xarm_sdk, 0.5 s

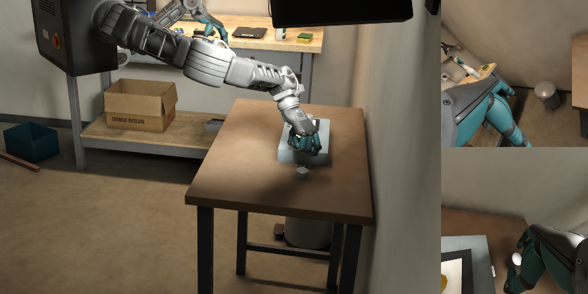R 430 -576 58, -1 0 -100, -1 -100 0, 29, tips 16 16 107, 16 78 108, 7 44 74, -10 40 66. L 632 188 187, 0 0 -100, -100 0 0, 96, tips 15 12 123, 21 -106 124, 4 -106 125, -13 -107 122. Base. Camera -580 -1599 740, 52 74 -42, 82 -57 1
right.set_servo_cartesian([430.2, -576.1, 58.4, 179.9, 0.6, -0.4])
right.set_gripper_position(260)
right.move_thumb(15.9, 16.4, 107.1)
right.move_index(16.3, 77.9, 107.6)
right.move_middle(6.5, 43.7, 73.9)
right.move_ring(-9.9, 40.4, 66.2)
left.set_servo_cartesian([631.6, 187.5, 187.1, 180.0, -0.1, -90.0])
left.set_gripper_position(850)
left.move_thumb(15.0, 12.0, 123.1)
left.move_index(21.1, -105.7, 124.2)
left.move_middle(4.0, -106.2, 125.3)
left.move_ring(-12.6, -106.9, 121.5)
base.move(0.0, 0.0, 0.0)

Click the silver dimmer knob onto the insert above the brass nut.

right.set_servo_cartesian([404.8, -600.6, 30.3, 179.9, 0.5, 0.2])
right.set_gripper_position(263)
right.move_thumb(15.3, 16.1, 107.4)
right.move_index(16.4, 77.9, 107.3)
right.move_middle(6.5, 43.7, 74.1)
right.move_ring(-9.9, 40.4, 66.3)
left.set_servo_cartesian([631.6, 187.7, 187.1, 180.0, 0.0, -90.0])
base.move(-0.1, 0.1, 0.0)
